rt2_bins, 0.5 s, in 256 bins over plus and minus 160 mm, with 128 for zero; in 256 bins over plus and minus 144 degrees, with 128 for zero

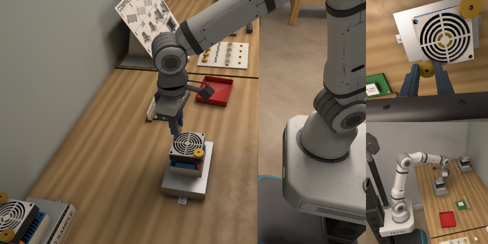R 495 189 146, 0 0 -100, 8 100 0, 23. Camera 324 642 650, 22 -67 -71, -96 -26 -6

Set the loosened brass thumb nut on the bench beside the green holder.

0 128 128 128 128 128 92 166
